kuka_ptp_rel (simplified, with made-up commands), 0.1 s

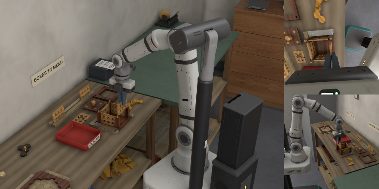R joints -2 5 121 0 53 75, 457 12 123, 1 1 -100, -96 -29 -1, 4. Torso joints 432. Base. Camera -743 1175 1167, 58 -63 -51, -73 -68 1

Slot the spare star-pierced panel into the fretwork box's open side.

PTP_REL {A1 -0.01, A2 0.20, A3 0.20, A4 0.00, A5 -0.40, A6 0.00}
GRIP(0.3)
